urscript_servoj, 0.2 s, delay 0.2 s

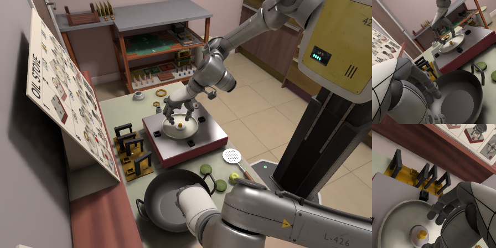R joints 22 44 -48 128 9 -98 80, 535 -236 105, 0 -1 -100, 94 -33 0, 41, tips 14 21 134, 27 78 136, 6 78 135, -11 44 70. L joints 55 48 -51 86 110 -62 -57, 666 141 158, 0 -20 -98, 1 98 -20, 26, tips 15 -30 134, 25 -71 135, 7 -72 135, -11 -43 71. Torso joints 793. Base. Camera 799 351 699, -32 -64 -69, -90 44 1
servoj([0.3840, 0.7688, -0.8304, 2.2387, 0.1608, -1.7083, 1.3895]) # right
rq_move(154) # right
set_thumb([0.014, 0.021, 0.134]) # right
set_index([0.027, 0.078, 0.136]) # right
set_middle([0.006, 0.078, 0.135]) # right
set_ring([-0.011, 0.044, 0.070]) # right
servoj([0.9645, 0.8333, -0.8910, 1.4967, 1.9207, -1.0824, -0.9890]) # left
rq_move(192) # left
set_thumb([0.015, -0.030, 0.134]) # left
set_index([0.025, -0.071, 0.135]) # left
set_middle([0.007, -0.072, 0.135]) # left
set_ring([-0.011, -0.043, 0.071]) # left
set_torso([0.793])
set_base([0.000, 0.000, 0.0000])

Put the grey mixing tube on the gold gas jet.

servoj([0.3070, 1.0064, -0.7116, 2.2288, 0.3569, -1.3520, 1.1585]) # right
rq_move(157) # right
set_thumb([0.014, 0.022, 0.134]) # right
set_middle([0.007, 0.078, 0.135]) # right
set_ring([-0.011, 0.044, 0.071]) # right
servoj([0.9633, 0.8325, -0.8911, 1.4950, 1.9206, -1.0821, -0.9909]) # left
rq_move(191) # left
set_thumb([0.015, -0.029, 0.133]) # left
set_torso([0.794])
set_base([0.000, 0.000, -0.0001])
